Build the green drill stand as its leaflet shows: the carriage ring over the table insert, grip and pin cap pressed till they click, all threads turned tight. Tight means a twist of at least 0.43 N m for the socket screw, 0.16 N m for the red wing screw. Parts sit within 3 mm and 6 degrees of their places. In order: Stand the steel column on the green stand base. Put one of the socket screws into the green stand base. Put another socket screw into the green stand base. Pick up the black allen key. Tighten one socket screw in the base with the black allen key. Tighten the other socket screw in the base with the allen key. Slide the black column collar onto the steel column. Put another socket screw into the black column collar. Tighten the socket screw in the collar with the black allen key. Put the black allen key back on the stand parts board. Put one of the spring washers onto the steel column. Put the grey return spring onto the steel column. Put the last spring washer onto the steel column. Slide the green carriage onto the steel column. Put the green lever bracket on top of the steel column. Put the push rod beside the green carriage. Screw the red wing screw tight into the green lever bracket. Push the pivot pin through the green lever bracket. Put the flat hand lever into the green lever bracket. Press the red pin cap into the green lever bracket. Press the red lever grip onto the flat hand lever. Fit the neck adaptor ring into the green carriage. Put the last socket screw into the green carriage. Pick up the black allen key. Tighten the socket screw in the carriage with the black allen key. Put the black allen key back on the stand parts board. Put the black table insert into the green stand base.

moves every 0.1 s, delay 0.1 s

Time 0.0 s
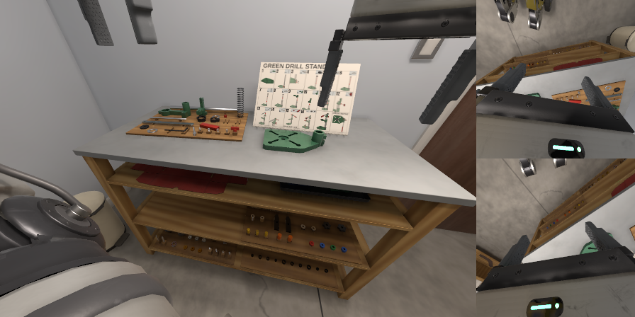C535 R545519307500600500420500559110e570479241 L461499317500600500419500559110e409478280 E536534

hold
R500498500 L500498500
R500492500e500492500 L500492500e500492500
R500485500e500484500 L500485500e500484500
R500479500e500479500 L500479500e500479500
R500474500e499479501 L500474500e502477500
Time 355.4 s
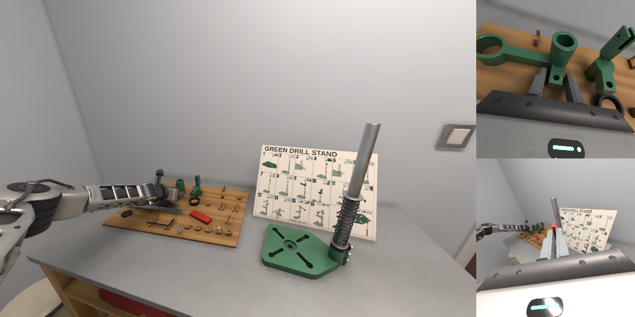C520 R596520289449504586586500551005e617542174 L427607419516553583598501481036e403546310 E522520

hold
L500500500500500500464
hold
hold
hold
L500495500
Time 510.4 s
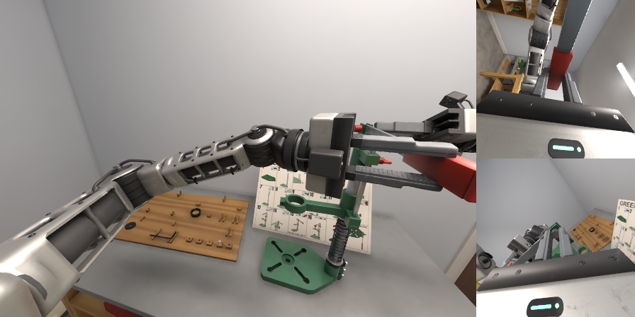C520 R573515339406500534530550581014e612533251 L553516289579493439491400499028e442543326 E522520

R498500495 L502500509
R497500494 L503499511
R495500493 L504499511
hold
R494500493 L503499511
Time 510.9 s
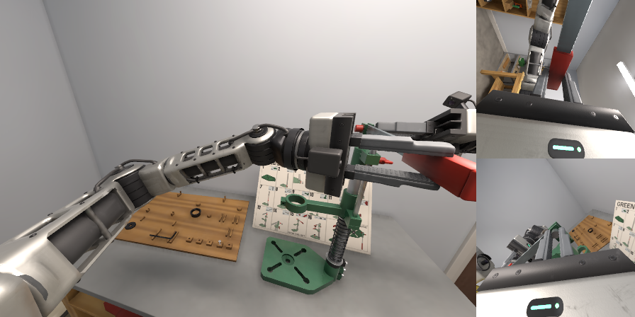C520 R573515338407500537532550581014e613533249 L553516289577494437491400499028e443543326 E522520

hold
hold
R495500496 L501500505
R496500499 L500500500
R498500502 L498500497
R501500504 L497500494
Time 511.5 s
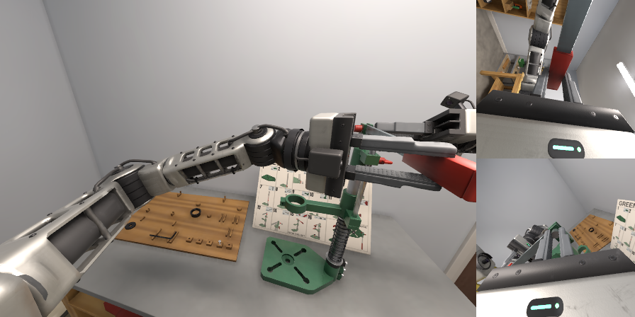C520 R572515338406500534530550581014e612533250 L553516289578493438491400499028e442543326 E522520

R501500504
L498500494
hold
hold
R502500502 L499500495
L499500496
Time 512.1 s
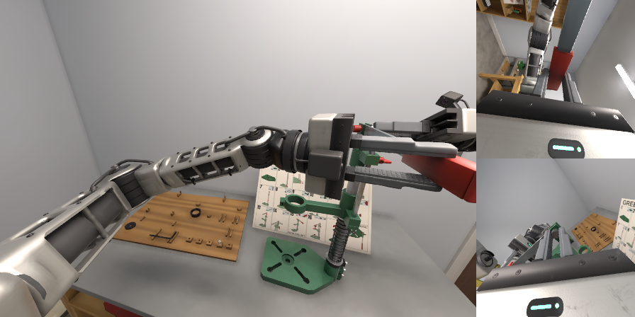C520 R572515339405500532527550582014e611532252 L553516289580493440491400499028e441543326 E522520

L499500497
R501500501
hold
hold
R501500502500501500510 L499499497501501500512
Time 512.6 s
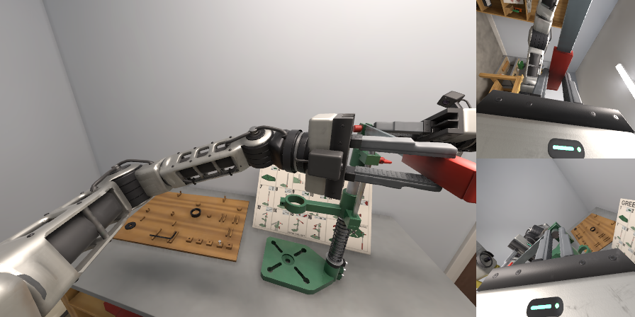C520 R572515339405500532528550582014e611532252 L553516289580493440491400499028e441543326 E522520

hold
hold
R500500500
R502500499 L498501501
R511500496 L489502507
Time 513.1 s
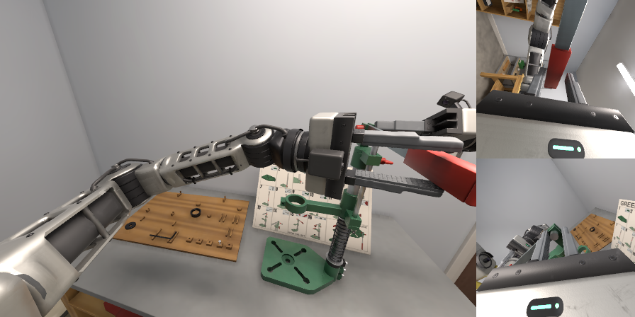C520 R573515339406500533529550582024e611532252 L553516288579494439491400498040e441543326 E522520

R521500492500501500500 L480503516500500501500
R525502488503505498500 L474509523503498506500
R524505484506509497500 L472517528507496511500e466483493
R520508478508511496500 L470524531510496514500e466481491
R516511473508513495500 L468528535510496515500e470486490
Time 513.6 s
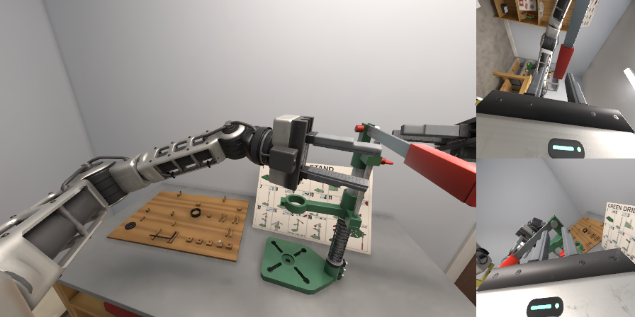C520 R584517332410501544540542581024e619535239 L539523301582510443504401489040e426539323 E522520

R512513469508514494500 L467530537509496514500e474492490
R510514466508513494500 L467530537508496513500e477494490
R509515465508513493500 L467531537509496513500
R508516464508513493500 L467531537509496514500
R508516463508513492500 L467531537508496513500
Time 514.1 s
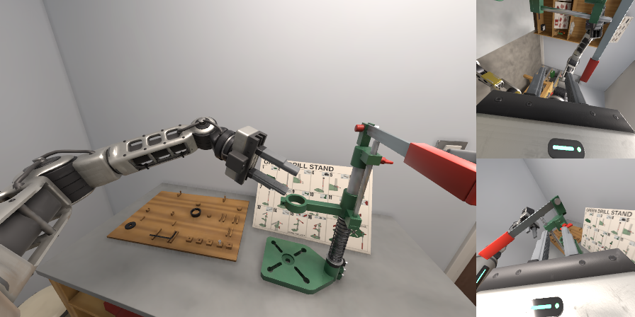C520 R590524315423502564562526574024e625539213 L523538319580536452528407476040e415536318 E522520

R508516463507513492500 L467531537508496513500
R508516464506513492500 L467532538508496513500
R508515465506512492500 L467531538509496513500
R509514468505511492500 L467531537509495513500
R508512473504510493500 L467531537509495512500e495498497
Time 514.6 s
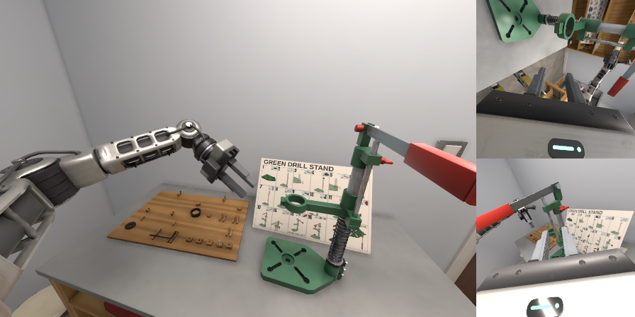C520 R594532296442503581581507558024e621539182 L505555340572561466551421466040e410536315 E522520

R505507483502506496500 L467532538508496512500e497498498
R502503493501502498500e495502490 L467531538508496513500e500498500
R501502499500501499500 L467532538508495513500
L467531538509495512500
L466531537509496512500
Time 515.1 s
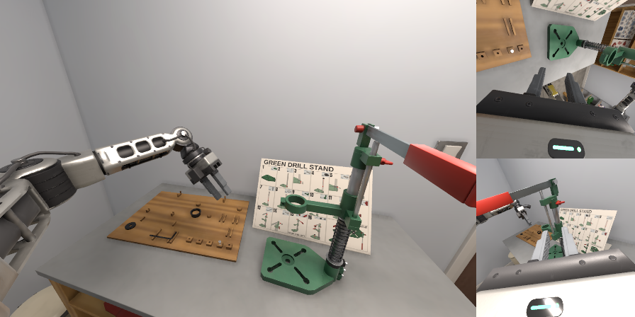C520 R596535290449504586586500551024e615538171 L487572360558579482570440461040e408536314 E522520

R500500500 L467532537509496513500
L467532538509495513500
L467532538509495513500
L467532538509495513500
L468532538510495513500
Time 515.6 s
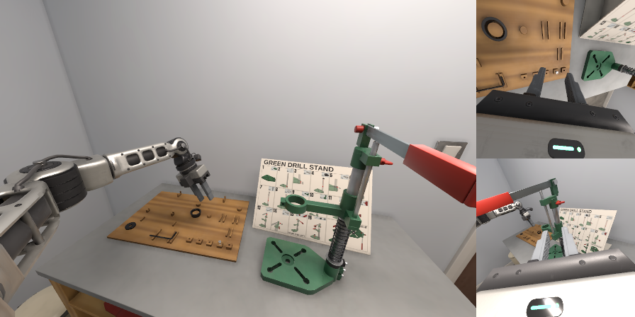C520 R596535290449504586586500551024e615538171 L468589380539592500584465459040e412538316 E522520

L468533537510494513500
L469533536510494513500
L474531531510495513500
L481526525510495512500
L489516515507497508500
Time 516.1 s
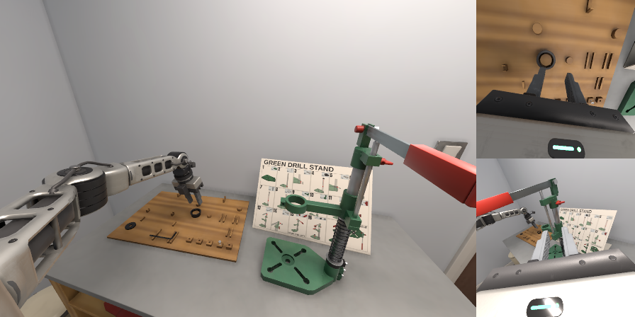C520 R596535290449504586586500551024e615538171 L451607399513597521594495465040e421543321 E522520

L496507507504499504500
L499503503
hold
hold
hold
L500506501500499500524
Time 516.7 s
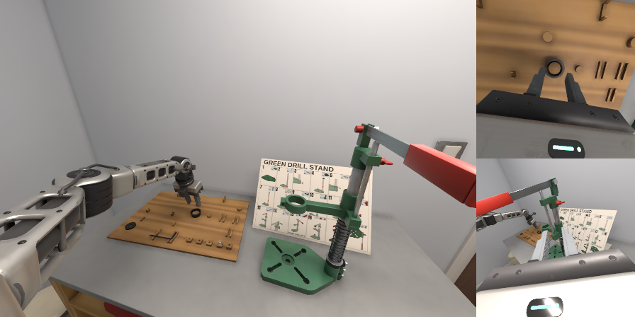C520 R596535290449504586586500551024e615538171 L450609402509597524594500466040e422544321 E522520

L500512502
R500500500 L501514502
L501513503
L500514503500499501500
L501514503
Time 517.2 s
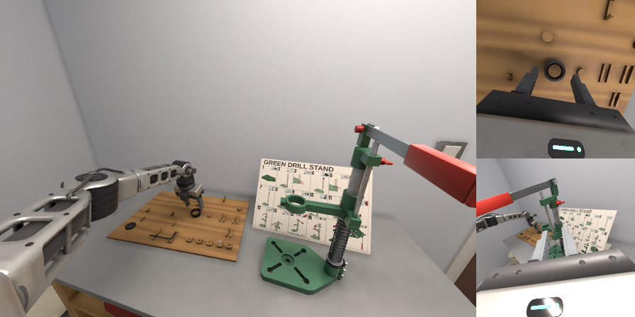C520 R596535290449504586586500551024e615538171 L450615403509597524594500466064e424547322 E522520

L501514502
L501513502
L500508501
L500503500
hold
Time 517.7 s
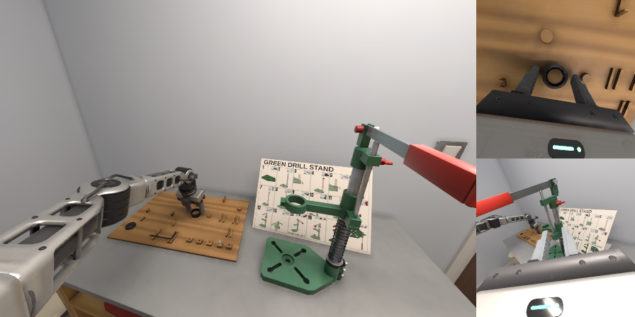C520 R596535290449504586586500551024e615538171 L451622404508597524594501467064e428551323 E522520

hold
L500500501500500500460
L500500501500500500460
L500500500500500500460
L500500499500500500490
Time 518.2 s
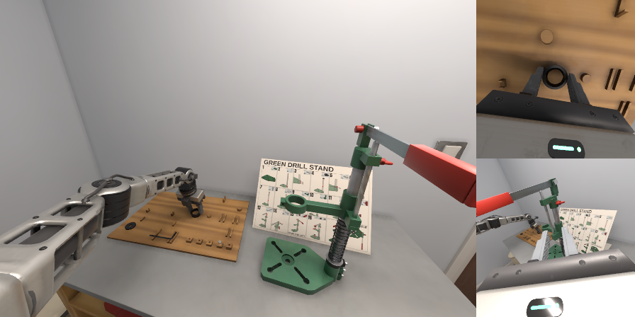C520 R596535290449504586586500551024e615538171 L451622404508597524594501467048e429551323 E522520

L500498500501500500490
L502489500501501499490
L506480498500501497500e491486498
L518476491500501495500
L531477485500502493500
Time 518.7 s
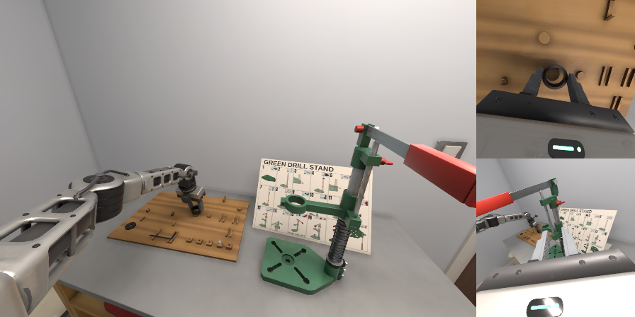C520 R596535290449504586586500551024e615538171 L453616403511596525594498466048e426548322 E522520

L539476481500502493500
L542473479500502494500
L542470478500502495500
L540469479500502496500
L539468479500502497500
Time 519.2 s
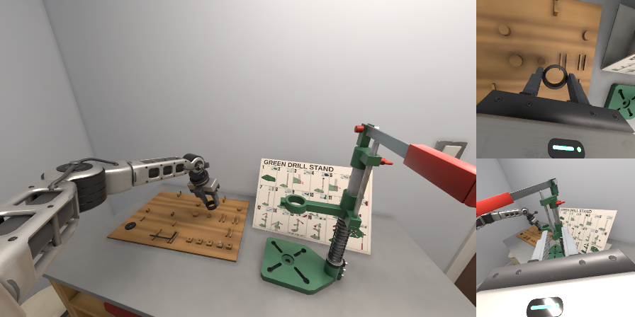C520 R596535290449504586586500551024e615538171 L476600391522594525592488463048e420539320 E522520

L538466479500502498500
L536465478
L535465478500501499500
L535465477e512481502
L536466477499501500500e518479503
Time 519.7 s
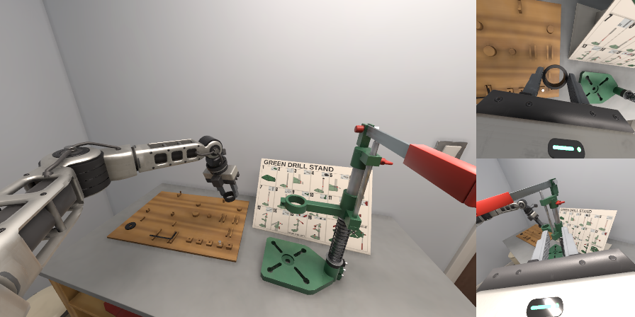C520 R596535290449504586586500551024e615538171 L494583380525593526591486461048e423532321 E522520

L536466477499501501500
L535467477500501501500
L535468476500501501500
L536469474500501502500
L538473472500501502500
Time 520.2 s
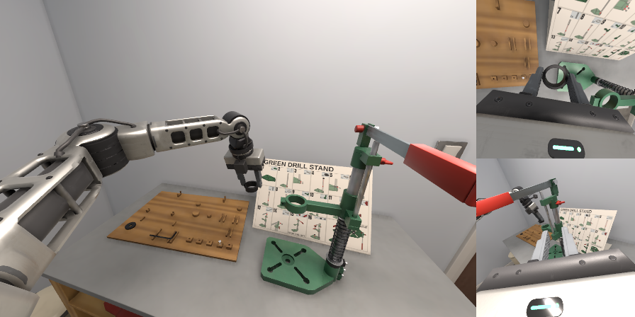C520 R596535290449504586586500551024e615538171 L513565367524594525591488459048e434522322 E522520

L539479470500501503500
L539487468499501504500
L539493468499501504500
L535501471500502505500
L528506477500502505500
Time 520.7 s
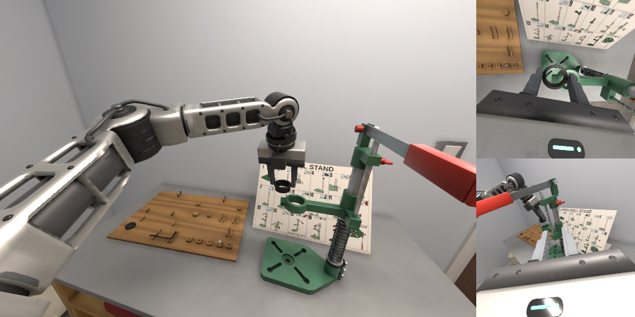C520 R596535290449504586586500551024e615538171 L533556351518595524590494458048e452514321 E522520

L516506486500501503500
L506503495
L501501499
L501500500500500500500
L501500500500500501500
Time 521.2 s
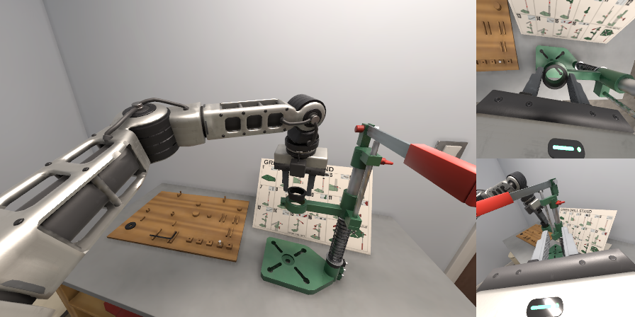C520 R596535290449504586586500551024e615538171 L540558345514596524590497457048e461513320 E522520

L500500500
hold
hold
hold
L500501499499500496500
L500503499498500492500
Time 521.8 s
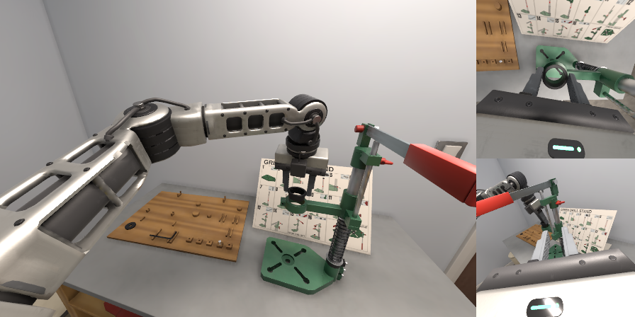C520 R596535290449504586586500551024e615538171 L540558345514596524590498457048e462513320 E522520

L499504499498500493500e486502503
L500503499499500495500
L500503499500500497500
L499503500
L499503501500500501500
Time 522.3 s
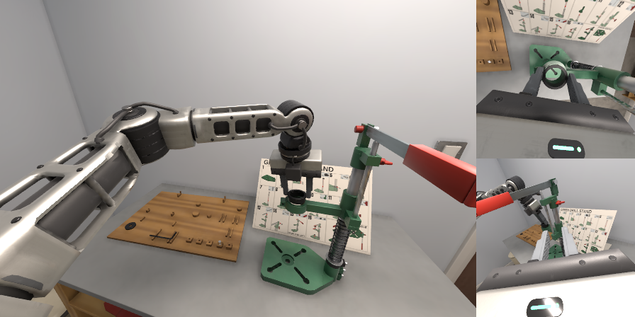C520 R596535290449504586586500551024e615538171 L539561345524595522589488457048e455515321 E522520

L499502501500500502500
L500502500501500504500
L501503500502500505500
L501503500502500506500
L501505500502500506500
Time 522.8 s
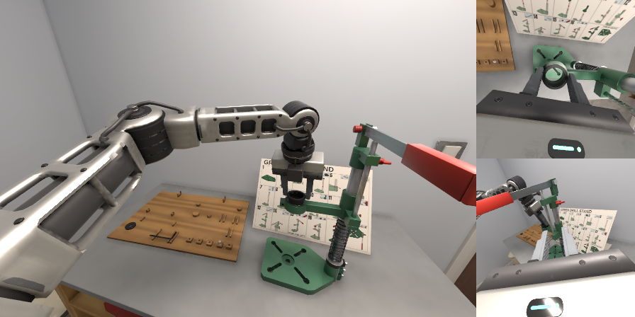C520 R596535290449504586586500551024e615538171 L540561345517596524590495457048e459514320 E522520

L501508500502500504500
L501510500501500502500
L501511499
hold
hold
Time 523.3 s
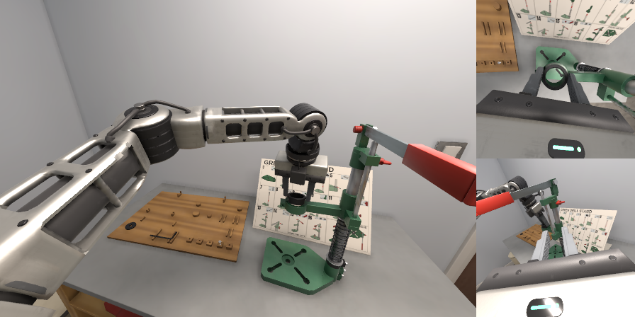C520 R596535290449504586586500551024e615538171 L540562345514596526590499457048e461514320 E522520

hold
hold
L501502499
L501498499
L501495499
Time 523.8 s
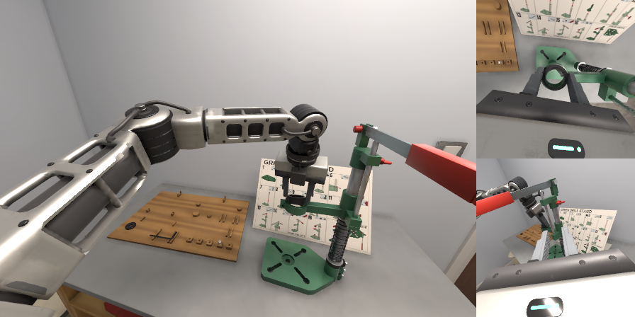C520 R596535290449504586586500551024e615538171 L540563345513596526590500457048e461514320 E522520

L500492499
L500491500
L500492500
L500495500
L500497500
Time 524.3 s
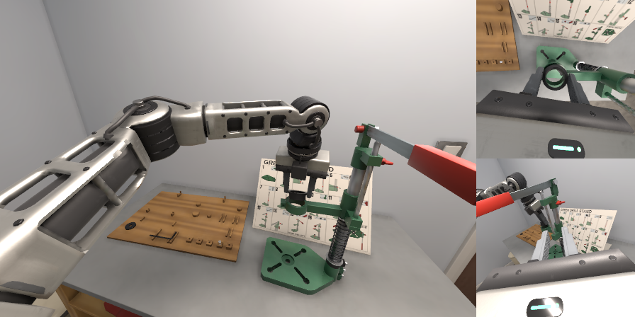C520 R596535290449504586586500551024e615538171 L540559345513596525590500456048e462512319 E522520

hold
hold
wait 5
L500500499503500501500
L500500498505500501500
L500500498504500501500
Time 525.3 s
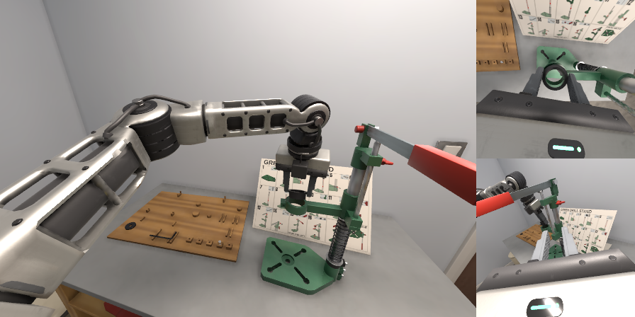C520 R596535290449504586586500551024e615538171 L540559345512595527590501457048e462512319 E522520

hold
hold
hold
L500500499501500500500
hold
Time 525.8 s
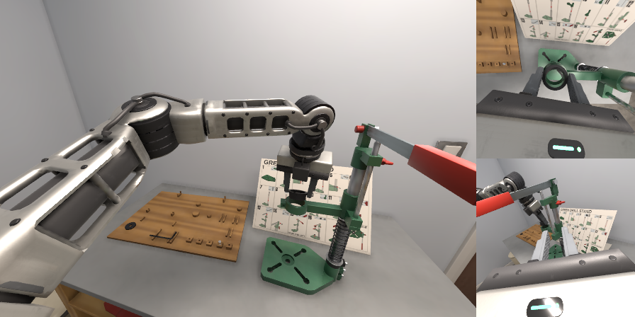C520 R596535290449504586586500551024e615538171 L540559344511595531590503457048e462511319 E522520

hold
hold
hold
L499500500499500496500
L499501500499500491500
L499502500499500491500
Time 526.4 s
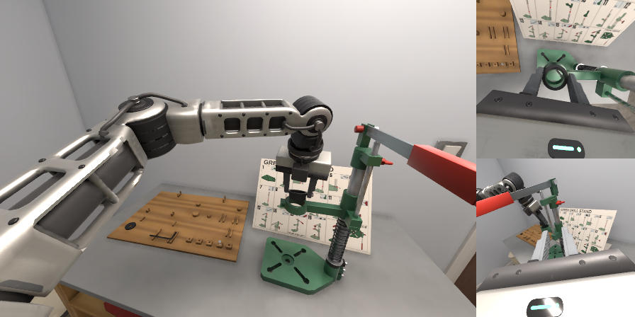C520 R596535290449504586586500551024e615538171 L539559344515594531590500457048e460511319 E522520

L499503500499500493500
L500503500
L500503501
L499503500
L499502500501500501500
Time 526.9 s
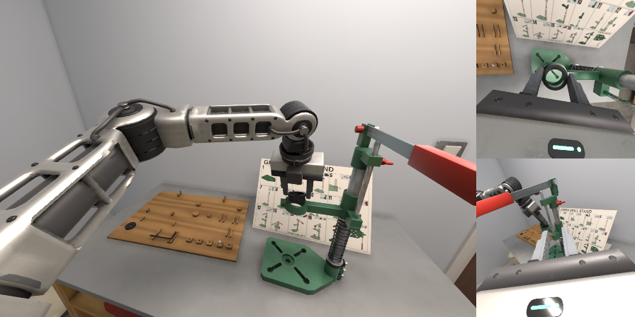C520 R596535290449504586586500551024e615538171 L539560344523593530590492457048e455513321 E522520

L500502500501500504500
L501502500502500506500
L501502500502500506500
L501503500502500506500
L501506500501500504500
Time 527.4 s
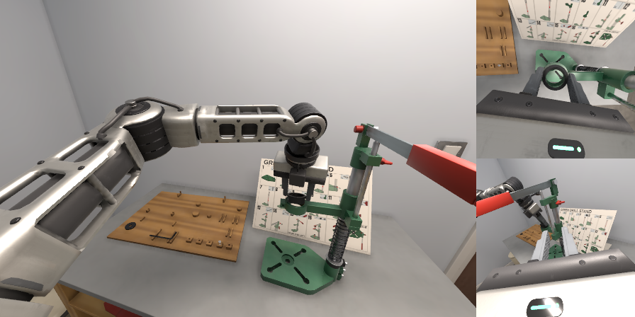C520 R596535290449504586586500551024e615538171 L539561344515593532590500457048e458512320 E522520

L501508500501500502500
L500507499
L500507499500500501500
hold
hold
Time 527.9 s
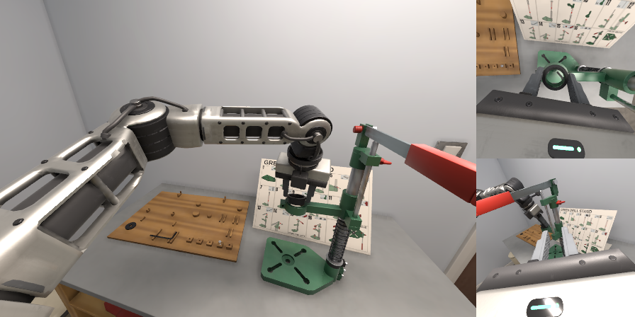C520 R596535290449504586586500551024e615538171 L539562344513593534590503457048e460512320 E522520

L501503500499500501500
L501499500
L501495499
L501492499
L500490499
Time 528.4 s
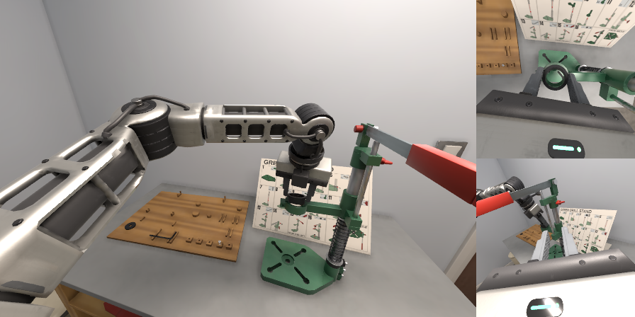C520 R596535290449504586586500551024e615538171 L539561344512593534590504457048e461512319 E522520

L499492500
L500495501
hold
hold
hold
L500500500
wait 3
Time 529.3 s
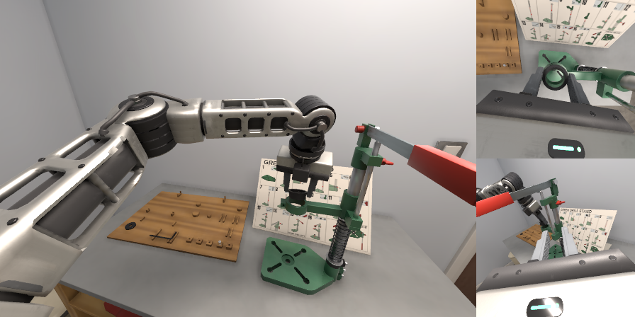C520 R596535290449504586586500551024e615538171 L539558344512593534590504457048e461510319 E522520

hold
L500501500498500496500
L500502499497500492500
L499503499497500492500
L499504499498500495500
L500504500
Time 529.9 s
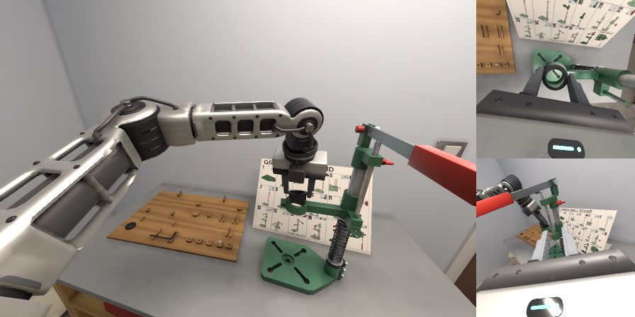C520 R596535290449504586586500551024e615538171 L539559344521593530590494457048e457512320 E522520

L500503501
L499503501
L499502500500500501500
L499502500501500504500
L501502500502500506500
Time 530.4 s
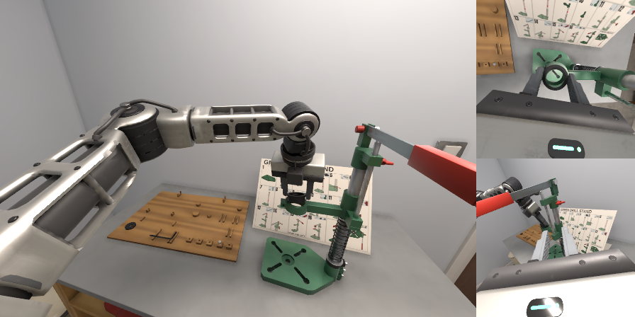C520 R596535290449504586586500551024e615538171 L539561344521593530590494457048e456513321 E522520

L502502499502500506500
L501503499502500506500
L500505500
L501507500501500502500
L501507500
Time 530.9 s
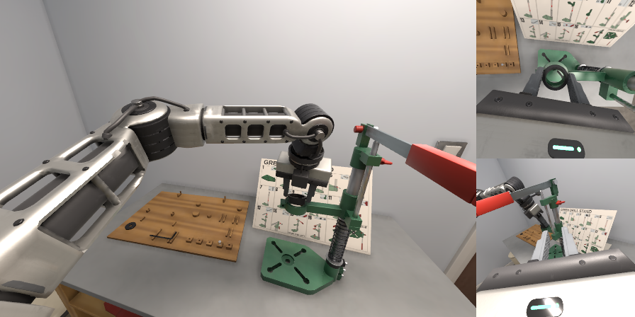C520 R596535290449504586586500551024e615538171 L539562344512594533590504457048e461512320 E522520

hold
hold
L501503499
L501499499
L501496499
L500493500
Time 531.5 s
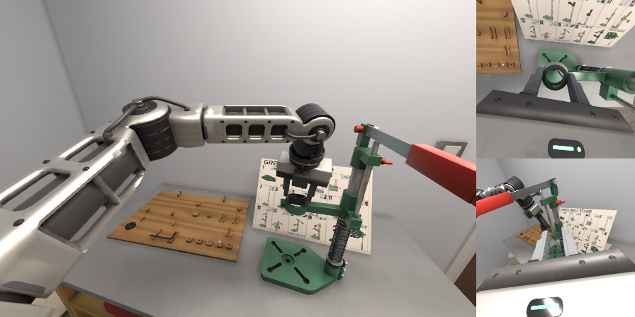C520 R596535290449504586586500551024e615538171 L539561344511594533590504457048e461512319 E522520

L500491500
L500492500
L500495500
L500498500
hold
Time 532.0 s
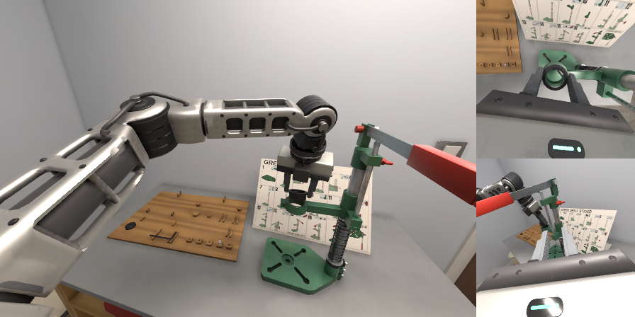C520 R596535290449504586586500551024e615538171 L539558344511594533590504457048e462511319 E522520

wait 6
L500500500496500500500
L500500501494500500500
L500500501495500500500
hold
hold
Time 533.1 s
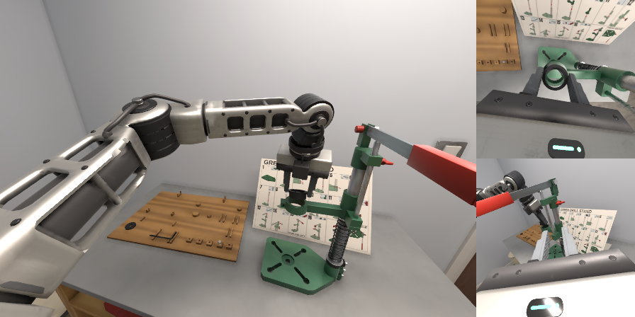C520 R596535290449504586586500551024e615538171 L539558344511595527590502457048e462512319 E522520

hold
hold
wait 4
L500501500505500498500
L500502500509499495500
L500502500511499494500
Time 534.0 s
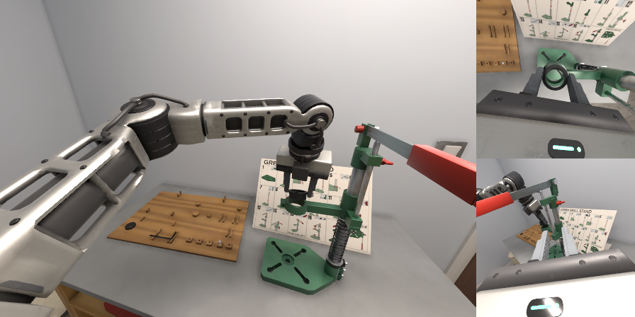C520 R596535290449504586586500551024e615538171 L539558344513594532590502457048e461511319 E522520

L500502501512499494500e489493498
L500502501512499494500
L500501500511499494500
L500502500511499494500
L500502500511499495500
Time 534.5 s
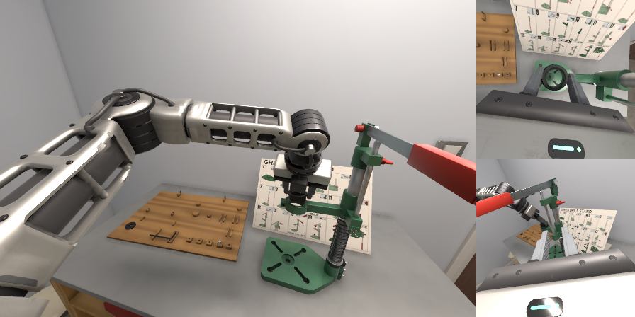C520 R596535290449504586586500551024e615538171 L540559344523583551591500459048e456509319 E522520

L500503500507499497500
L500504500
L499504501
hold
L499502500501500503500
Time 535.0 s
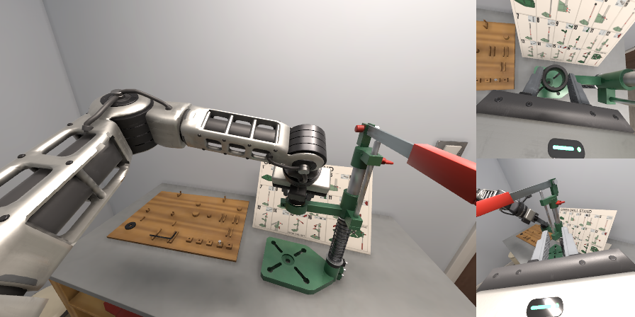C520 R596535290449504586586500551024e615538171 L539561344525577558592500460048e454509319 E522520

L500502499502500506500
L501503499503500507500
L501503500503500506500
L501506500502500505500
L501508500
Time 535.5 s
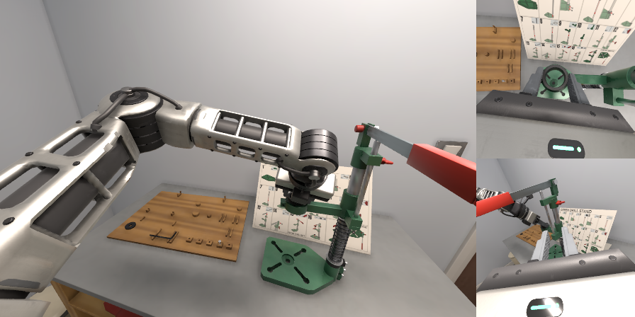C520 R596535290449504586586500551024e615538171 L540562344518577561591511460048e459508318 E522520

hold
hold
hold
L501504499
L500500499
L500497499
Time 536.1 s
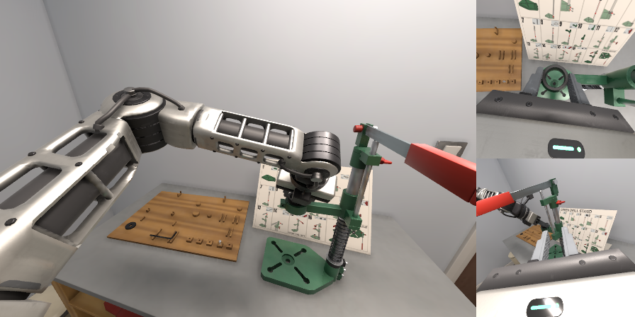C520 R596535290449504586586500551024e615538171 L540562344517577562591512461047e460508318 E522520

L500493500
L500491500
L500492500
L500495500
L500497500
